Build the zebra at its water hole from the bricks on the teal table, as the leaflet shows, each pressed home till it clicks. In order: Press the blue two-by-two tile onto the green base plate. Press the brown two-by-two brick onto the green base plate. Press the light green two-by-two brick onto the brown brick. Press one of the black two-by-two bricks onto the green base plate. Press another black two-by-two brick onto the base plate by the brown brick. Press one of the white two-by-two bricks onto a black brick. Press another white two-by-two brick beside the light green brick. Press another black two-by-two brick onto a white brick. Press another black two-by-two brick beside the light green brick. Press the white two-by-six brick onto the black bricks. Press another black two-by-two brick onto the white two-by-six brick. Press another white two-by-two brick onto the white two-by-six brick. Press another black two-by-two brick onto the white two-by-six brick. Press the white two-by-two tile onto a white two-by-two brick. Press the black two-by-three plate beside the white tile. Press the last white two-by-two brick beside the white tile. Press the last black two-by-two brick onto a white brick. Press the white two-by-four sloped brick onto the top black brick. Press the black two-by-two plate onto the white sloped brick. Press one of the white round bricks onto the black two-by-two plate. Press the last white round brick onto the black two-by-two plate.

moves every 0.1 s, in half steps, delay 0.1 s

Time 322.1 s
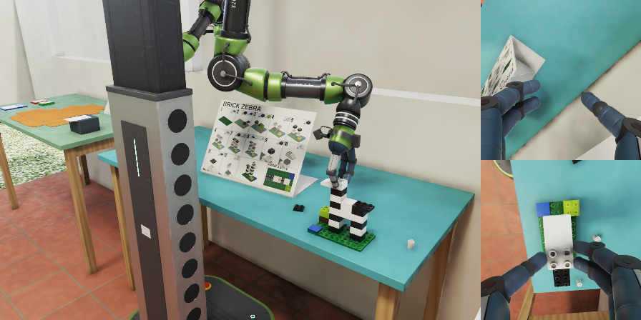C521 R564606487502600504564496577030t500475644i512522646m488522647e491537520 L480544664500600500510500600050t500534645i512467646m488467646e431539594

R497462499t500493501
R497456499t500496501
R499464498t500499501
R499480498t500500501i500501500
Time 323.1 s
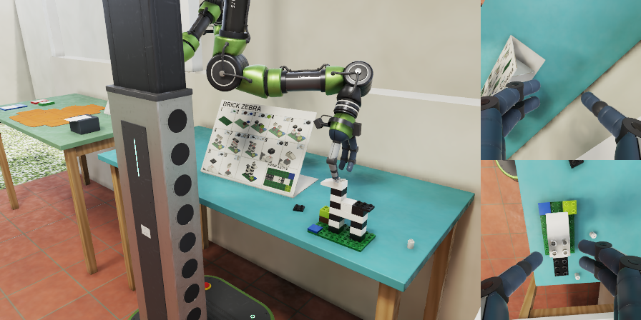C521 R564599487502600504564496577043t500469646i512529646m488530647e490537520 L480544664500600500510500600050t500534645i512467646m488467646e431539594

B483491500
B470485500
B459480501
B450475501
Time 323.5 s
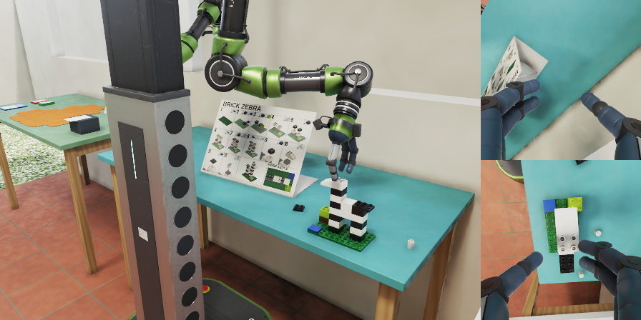C521 R562598482502600503564496577043t500469646i512529646m488530647e488537514 L478545659500600499510501600050t500534645i512467646m488467646e429539587

B445472500
B443471500
B444471501
B448473501
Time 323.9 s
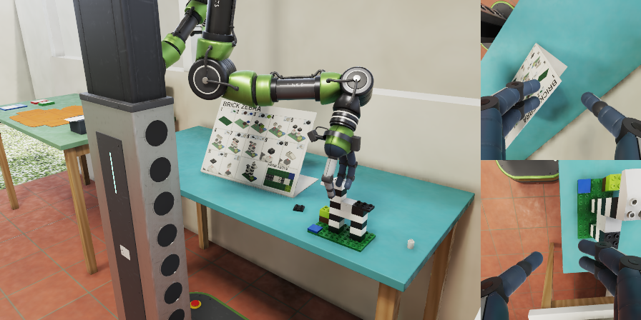C521 R555599459503600504564495577043t500469646i512529646m488530647e481537490 L471544635500600500509500600050t500534645i512467646m488467646e422539563

B455477500
B464482500
B475487500
B488494500
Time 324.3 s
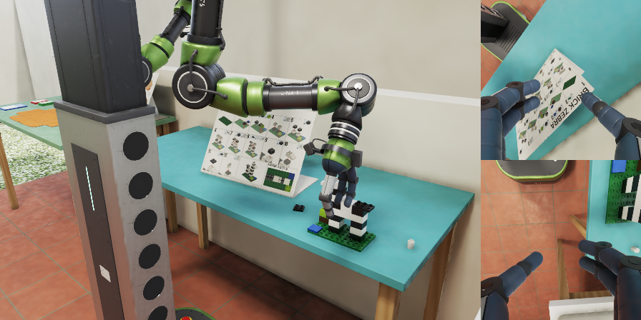C521 R549599434502600504563495577043t500469646i512529646m488530647e475537469 L464544611500600500509500600050t500534645i512467646m488467646e416539542

hold
hold
hold
hold
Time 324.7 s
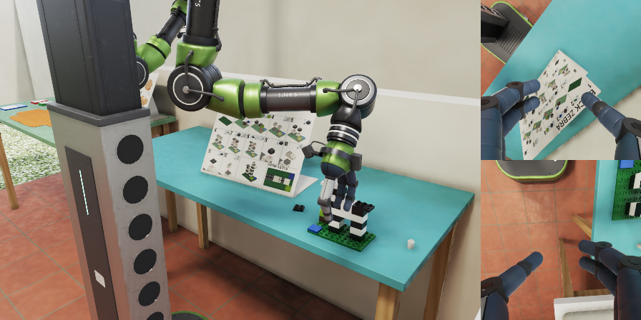C521 R548599432502600504563496577043t500469646i512529646m488530647e474537465 L463544608500600500509500600050t500534645i512467646m488467646e415539539

hold
hold
hold
hold
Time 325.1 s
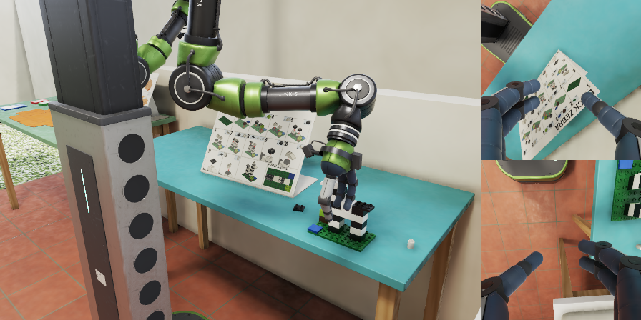C521 R548599432502600504563496577043t500469646i512529646m488530647e474537466 L463544608500600500509500600050t500534645i512467646m488467646e415539539

hold
R503486505500494500500
R509472511500486500500
R522464538500474500500
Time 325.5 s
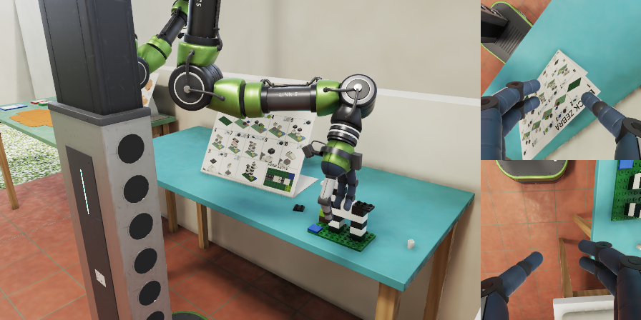C521 R548598432502600504563496578043t500469646i512529646m488530647e474537465 L463545609500600500509500600050t500534645i512467646m488467646e415539539

R532464570500460500500
R537470604500448500500
R535478624500438500500
R528486636500430500500
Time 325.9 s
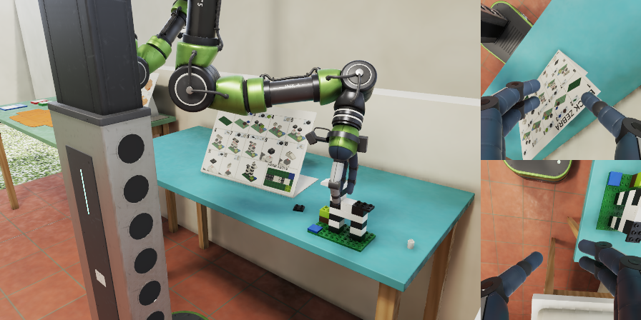C521 R553592442501600503546496589043t500469646i512529646m488530647e474537462 L463544608500600500509500600050t500534645i512467646m488467646e415539539

R522494640500426500500
R517498643500424500500
R511504642500424500500
R507508642500424500500
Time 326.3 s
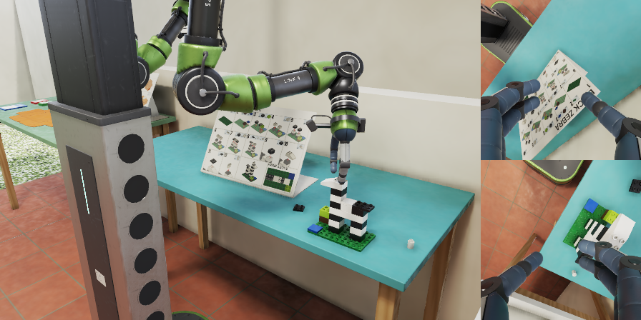C521 R557591466500600502506498600043t500469646i512529646m488530647e477538455 L463545609500600500509500600050t500534645i512467646m488467646e415539539

R501514641502422499500
R494520641502424499500
R487528641502424499500
R479538636502428499500
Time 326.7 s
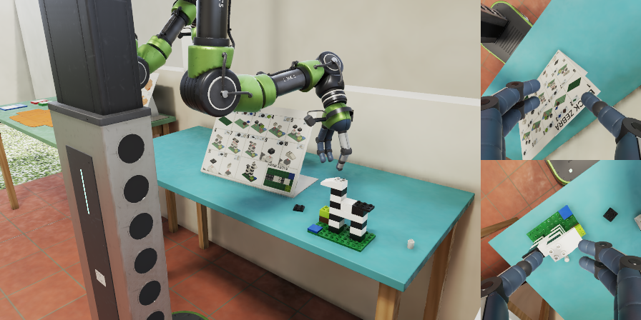C521 R558593490499600500461499592043t500469646i512529646m488530647e483538453 L464544609500600500509500600050t500534645i512467646m488467646e415539539

R470550630502430499500
R462568616502436499500
R454584600502440499500
R447604573503446501500
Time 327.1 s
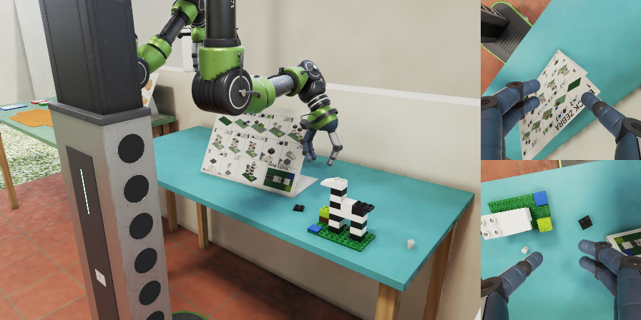C521 R554601513500600499428500569043t500469646i512529646m488530647e489539456 L463544609500600500509500600050t500534645i512467646m488467646e415539539

R446616550503452501500
R454620524503460501500
R462616507502468499500
R476594496502478499500
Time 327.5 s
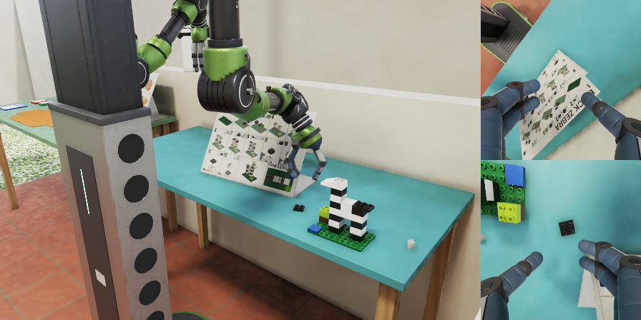C521 R546619523500600499411500545043t500469646i512529646m488530647e491539458 L463544609500600500509500600050t500534645i512467646m488467646e415539539

R485570495
R495538496503494501500
hold
hold
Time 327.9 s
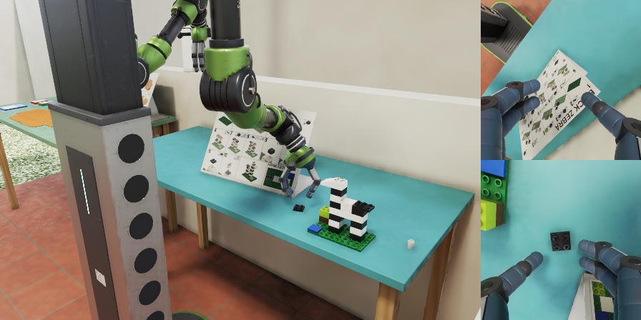C521 R543633523500600499407500536043t500469646i512529646m488530647e492539460 L463544609500600500509500600050t500534645i512467646m488467646e415539539

R499500498
hold
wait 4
R501500497
hold
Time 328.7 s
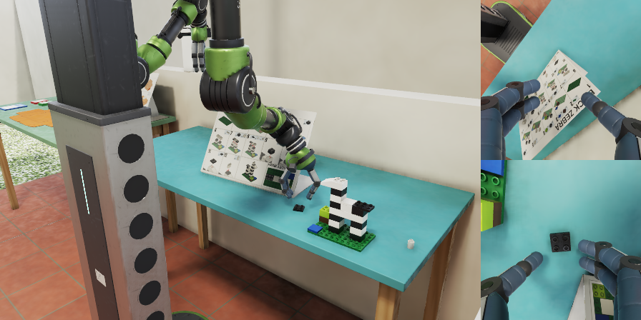C521 R543634523500600500406500535043t500469646i512529646m488530647e492539460 L463545609500600500509500600050t500534645i512467646m488467646e415539539

hold
R499498498
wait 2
R498512497t500505500i500495500m500495500
R498526497
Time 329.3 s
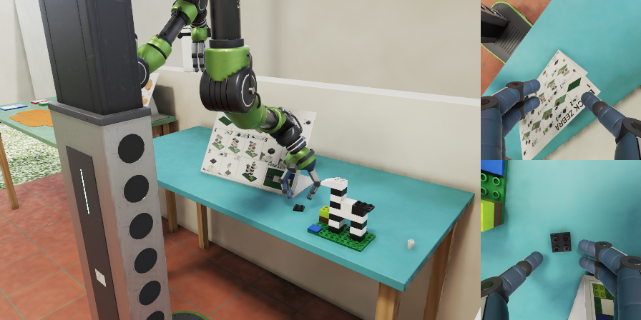C521 R543634523500600500406500535043t500469646i512529646m488530647e492539460 L463544609500600500509500600050t500534645i512467646m488467646e415539539

R498538497t500505500m500495500
R499540498t500506500i500496500m500495500
R499528498t500505500i500496500m500495500
R499514498t500506500i500496500m500495500
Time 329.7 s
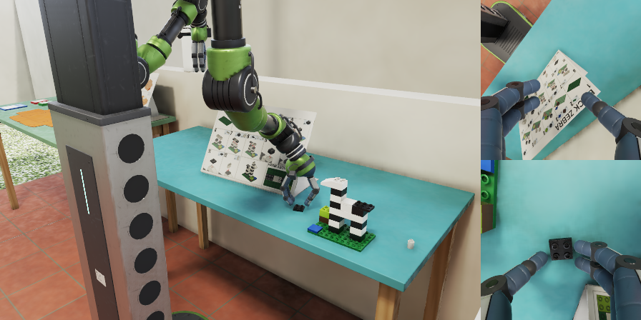C521 R543639522500600500406500535032t500475646i512524646m488524647e493539462 L463544609500600500509500600050t500534645i512467646m488467646e415539539

Rt500506500i500496500m500495500
Rt500505500i500496500m500495500
Rt500506500i500496500m500495500
Rt500506500i500496500m500495500
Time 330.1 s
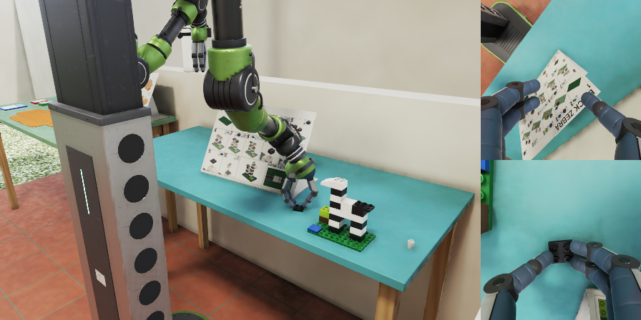C521 R543641522500600500406500535018t500483646i512519646m488518647e494539463 L463544609500600500509500600050t500534645i512467646m488467646e415539539

Rt500506500i500496500m500495500
Rt500506500i500496500m500495500
Rt500506500i500496500m500495500
Rt500501500i500496501m500494500
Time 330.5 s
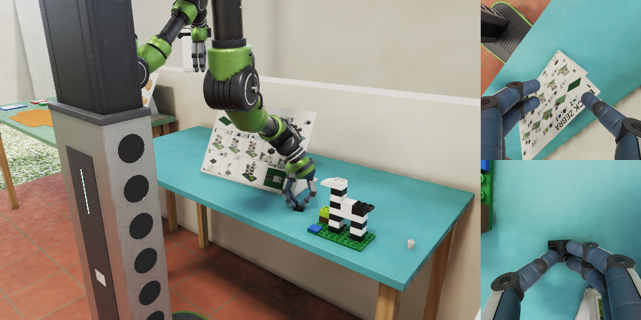C521 R543641522500600500406500535008t500488646i512515646m488513647e494539463 L463545609500600500509500600050t500534645i512467646m488467646e415539539

Ri500498500m500499499
Rt500508496i500496498m500494497
Rt500514494i500493497m500491496
Rt500519491i500489495m500487495
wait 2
R499498498
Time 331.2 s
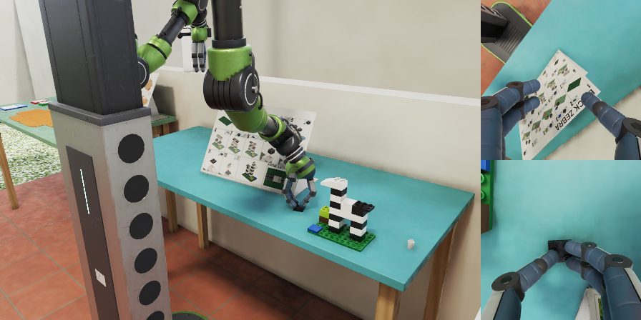C521 R543641522500600500406500535008t500489646i512514647m488513647e494539463 L463545609500600500509500600050t500534645i512467646m488467646e415539539

R500494500
R499484498
R499472498
R500450496500504500500
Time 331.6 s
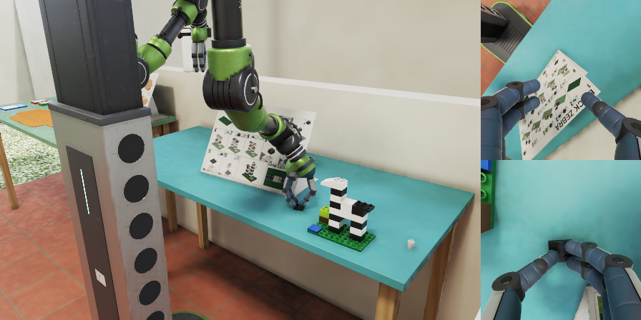C521 R543639523500600500406500535008t500489646i512514647m488513647e494539462 L463545609500600500509500600050t500534645i512467646m488467646e415539539

R502430492500510500500
R511404479501516502500
R519388467501520502500
R527380452501522502500
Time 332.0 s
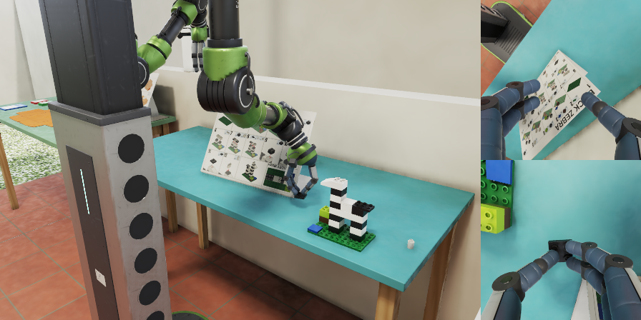C521 R543629521500600500408500540008t500489646i512514647m488514647e491539457 L463544609500600500509500600050t500534645i512467646m488467646e415539539

R534380441499524503500
R542384431499524503500
R548392425499524503500
R553404415501522502500
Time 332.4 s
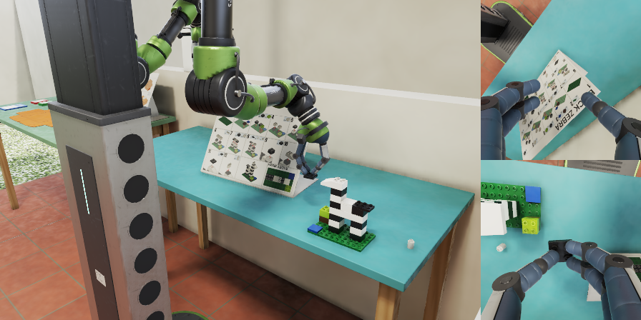C521 R550607511498600502415498553008t500489646i512514647m488514647e486538451 L463544609500600500509500600050t500534645i512467646m488467646e415539539

R556416406500522500500
R555438399500518500500
R549462401498514501500
R538488422498510501500
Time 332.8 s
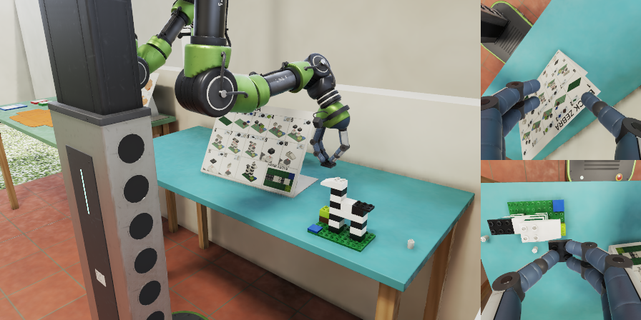C521 R559593496497600503422496563008t500489646i512514647m488514647e481538450 L463544609500600500509500600050t500534645i512467646m488467646e415539539

R524504445
R512510471499504498500
R503506486
hold
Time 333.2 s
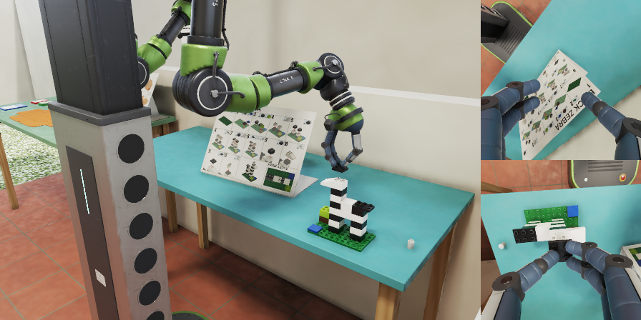C521 R564593487497600503425496566008t500489646i512514647m488514647e478538452 L463544609500600500509500600050t500534645i512467646m488467646e415539539

hold
hold
R497512499499496498500
R497526499500492496500
R496532498500492496500
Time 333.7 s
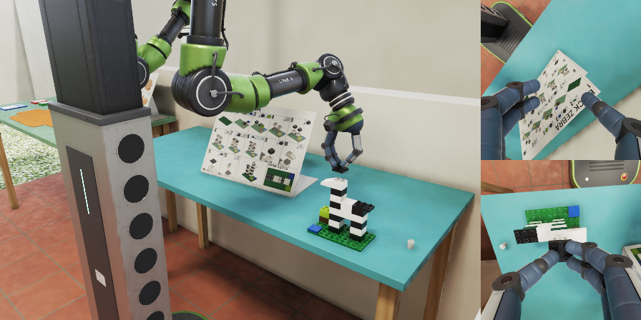C521 R564594487498600502425497566008t500489646i512514647m488514647e478538451 L463544609500600500509500600050t500534645i512467646m488467646e415539539

R498528497501494497500
R499522498
R499516498
R500510500
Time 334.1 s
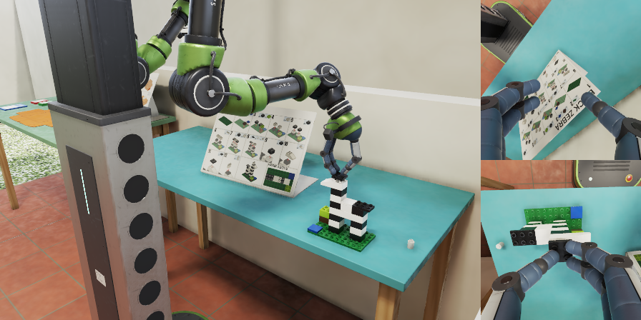C521 R563599486499600502422498562008t500489646i512514647m488514647e477537451 L463544609500600500509500600050t500534645i512467646m488467646e415539539

hold
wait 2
R499506498
R499508498
R499512498
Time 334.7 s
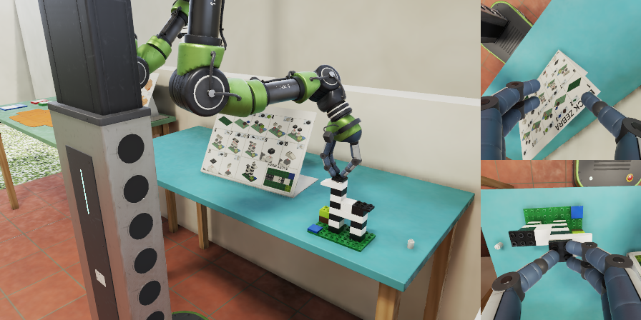C521 R563600487499600502422498562008t500489646i512515647m488514648e477537451 L463544609500600500509500600050t500534645i512467646m488467646e415539539

R499514498
R499516498
R499516498
hold
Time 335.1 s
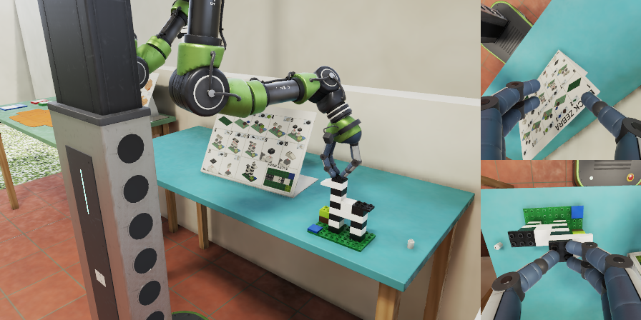C521 R563601487500600502422498562008t500489646i512515647m488514647e477537451 L463544609500600500509500600050t500534645i512467646m488467646e415539539

hold
R499508498
R499502498
hold
R497500499
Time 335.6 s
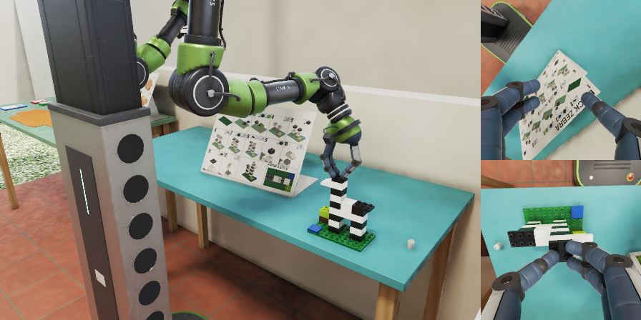C521 R563601487500600503422498562008t500489646i512515647m488514647e477537451 L463545608500600500509500600050t500534645i512467646m488467646e415539539

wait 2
Rt500517492i500488495
Rt500508495i500495497m500493496
R499498498t500492499i500506499m500506499
R499496498t500481500i500514500m500515500
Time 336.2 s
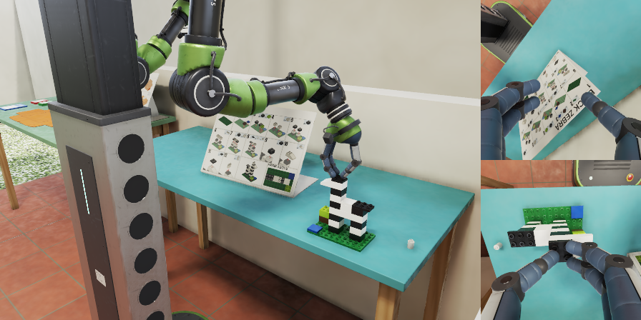C521 R563601487499600502422498562008t500489645i512515647m488514647e477537451 L463544609500600500509500600050t500534645i512467646m488467646e415539539

R499486498t500479500i500516500m500517500
R498474497t500486500i500511500m500512500
R498462497i500505500
R502454496t500499500
